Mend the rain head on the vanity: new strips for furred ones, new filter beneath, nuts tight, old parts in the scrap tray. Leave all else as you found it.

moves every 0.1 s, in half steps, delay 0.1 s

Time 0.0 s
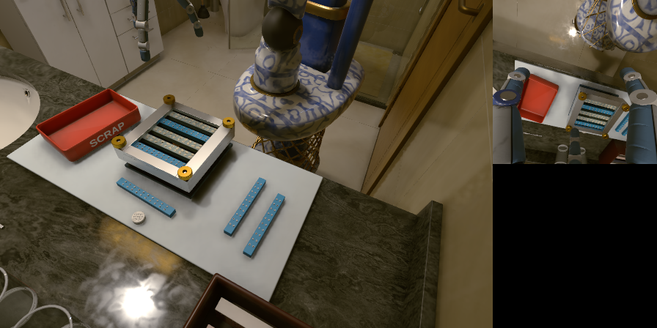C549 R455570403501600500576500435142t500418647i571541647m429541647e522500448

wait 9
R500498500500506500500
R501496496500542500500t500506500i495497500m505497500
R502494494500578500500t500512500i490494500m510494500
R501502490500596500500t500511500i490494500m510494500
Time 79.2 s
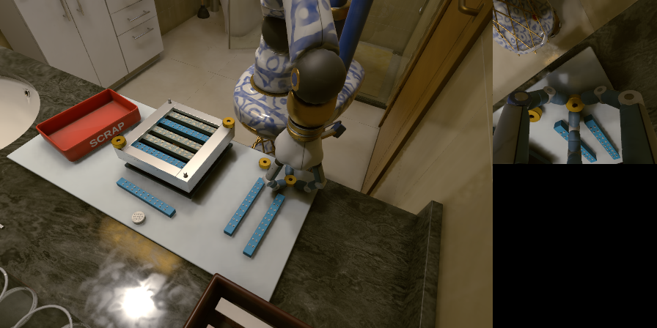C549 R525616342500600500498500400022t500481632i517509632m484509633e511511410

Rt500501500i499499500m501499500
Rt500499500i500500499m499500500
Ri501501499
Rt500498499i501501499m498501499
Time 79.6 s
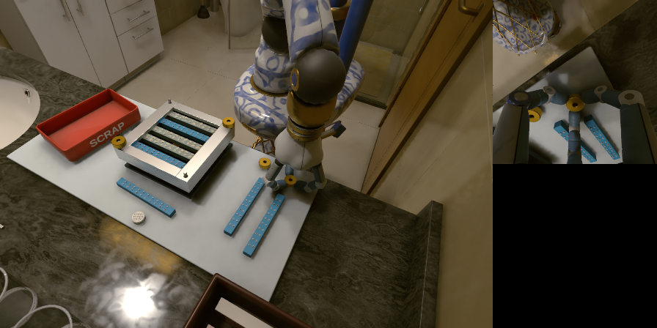C549 R525616342500600500498500400024t500480633i518509633m483509633e511511410

Rt500497500i502501500
Rt500494500i504503500m494504500
hold
Rm496503500
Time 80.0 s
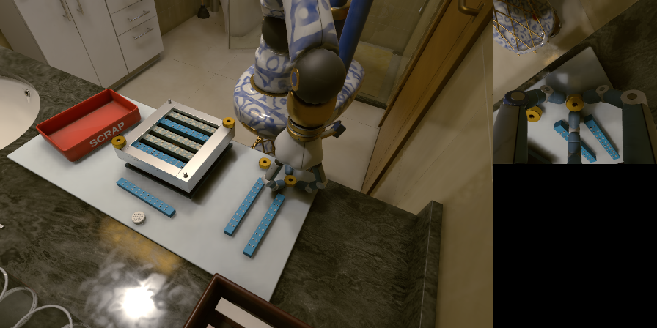C549 R525616342500600500498500400032t500475632i521511632m479511633e511511410

Ri502501501
Ri501501501
hold
R498494501500504500500
R493474502500518500500
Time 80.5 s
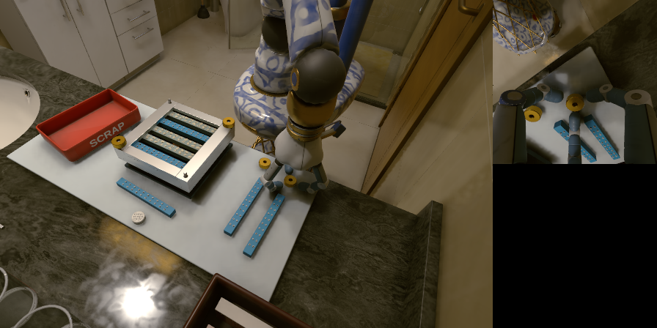C549 R525616342500600500498500400038t500473632i523513633m477513633e511511410

R480454502500536500500
R453448505500568500500
R427454507501594498500
R412458509501606498500
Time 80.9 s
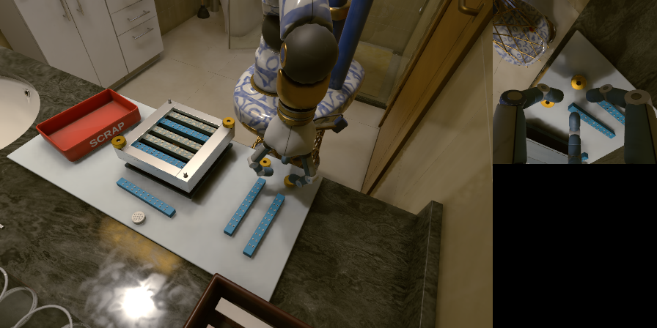C549 R515606343500600500453500412038t500473632i523513633m477513633e513507416

R408458508502610501500
R407462510502610501500
R407468510500608500500
R405476511500608500500
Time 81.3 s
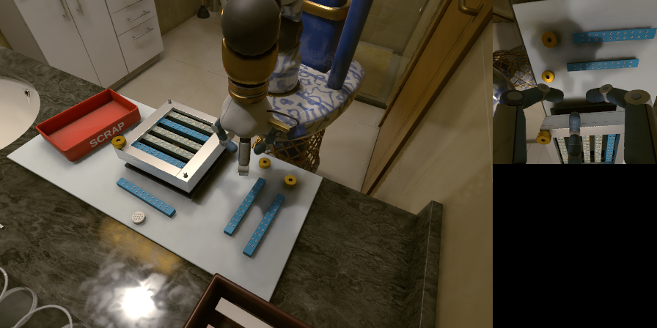C549 R496598345501600500404501474038t500473632i523513633m476513633e511506419

R403482510502608501500
R403486508501608502500
R403490510501608502500
R401492510499608502500
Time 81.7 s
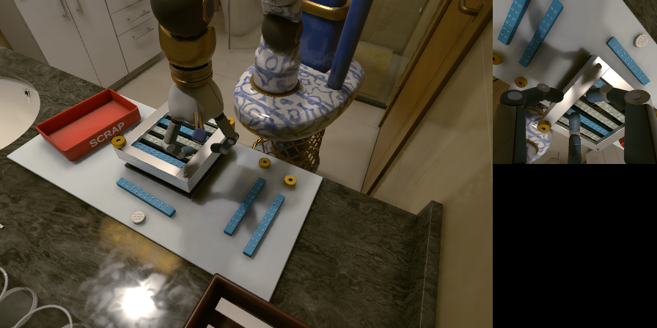C549 R478595347501600501409500542038t500473632i523513633m476513633e509507418

R401492510499610502500
R401494510499610502500
R403494510500608500500
R409496510500600500500
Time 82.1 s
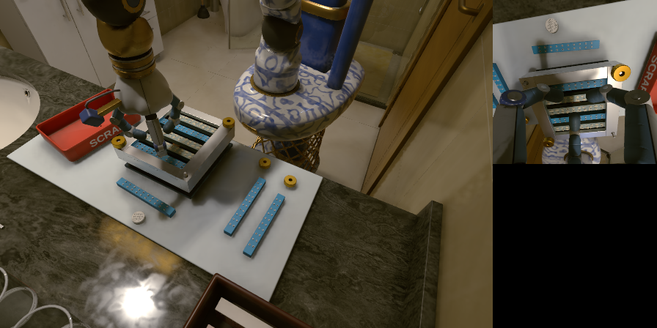C549 R454594349501600500478500597038t500473632i523513633m476513633e501512412

R420498509499590502500
R438502506499570502500e471520485
R457504506499552502500
R478504504500528500500
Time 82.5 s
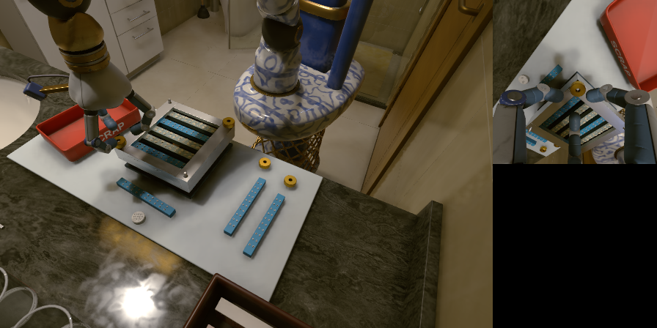C549 R441594350501600500527500596038t500473632i523513633m476513633e496516408

R494500500
hold
R500500500501500502500
hold
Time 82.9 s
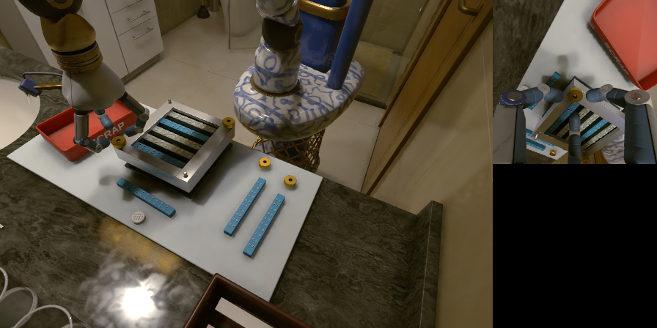C549 R439594351501600500535500594038t500473632i523513633m476513633e495517408

R500500500500500500500
Rt500502501i498499500m502499500
R501502498t500502500i497498499m503498499
R502506499498498499500t500502500i498499500m502499500
